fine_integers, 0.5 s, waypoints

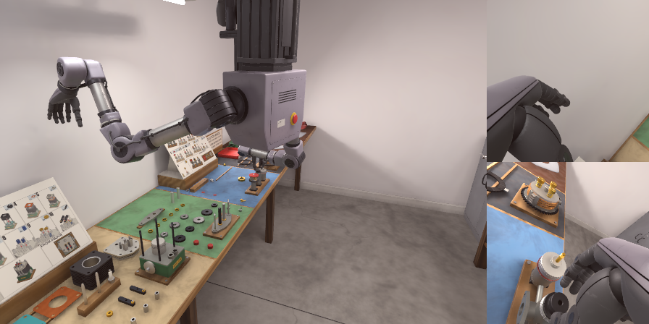R 365 -498 953, 0 0 -100, -9 -100 0, 32, tips 15 23 124, 23 71 125, 5 71 125, -11 41 63, -27 37 58. L 593 424 1370, 0 0 -100, -100 0 0, 96, tips 15 12 123, 26 -105 124, 5 -106 125, -16 -106 122, -40 -102 103. Base. Camera -589 918 1618, 56 -75 -35, -80 -60 0
36468,-49779,95296,31362,-1428,44,3229,1505,2328,12447,2260,7053,12493,500,7061,12513,-1143,4077,6324,-2704,3744,5803,59258,42442,137000,-22214,22212,-8,9600,1501,1199,12308,2592,-10543,12444,500,-10619,12530,-1612,-10633,12168,-3972,-10202,10318,0,0,0

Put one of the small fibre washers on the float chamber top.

36463,-49758,95694,31373,-1436,18,4314,1503,817,12547,2413,8589,12706,500,5507,11164,-1156,4052,6474,-2731,3746,5883,59254,42445,136946,-22214,22210,-6,9600,1500,1194,12310,2591,-10540,12445,500,-10616,12531,-1612,-10632,12169,-3972,-10201,10319,-2,9,-3
